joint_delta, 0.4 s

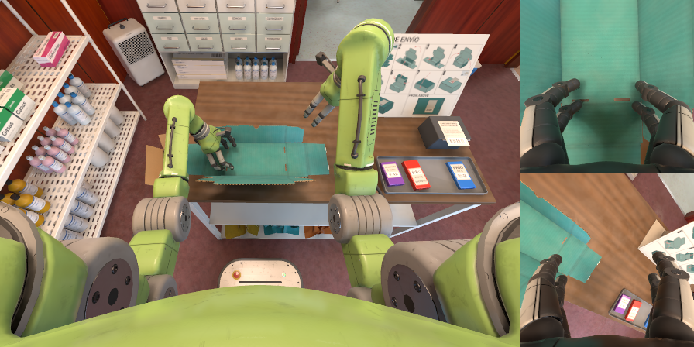R joints -2 -13 84 62 47 -138 102, 568 -203 262, 42 -8 -90, 56 -76 33, 126, tips 18 -74 147, 18 74 147, -18 74 147, -18 -74 147. L joints 4 -8 67 38 68 -123 40, 522 119 38, -3 -43 -90, -100 5 1, 79, tips 18 48 146, 18 -47 147, -18 -48 147, -18 48 147. Torso joints 725. Base. Head 0 63. Camera 97 1 731, 45 0 -89, 0 -100 0

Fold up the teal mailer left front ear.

R542586453357495522611500t500500500i500500500m500500500r500500500 L422495482535467540549501t500499500i500500500m500500500r500500500 T499 B500500500
